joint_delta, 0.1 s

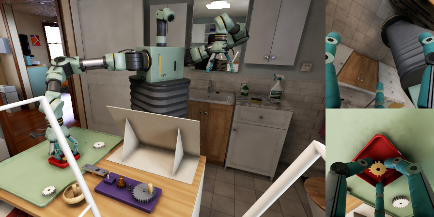R joints 95 118 -122 98 -117 73 8, 119 -656 42, 0 0 -100, -70 72 0, 46, tips 0 -23 146, 16 9 147, -44 26 147. L joints 119 36 -85 119 -99 119 -44, 359 134 405, 0 0 -100, 0 -100 0, 142, tips 0 82 147, 71 -41 147, -71 -41 147. Torso joints 475. Base. Camera 942 -725 526, -73 59 -34, 62 78 2

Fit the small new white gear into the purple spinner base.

R489503519506501512495543t500477500i524514500m487508500 B500500500
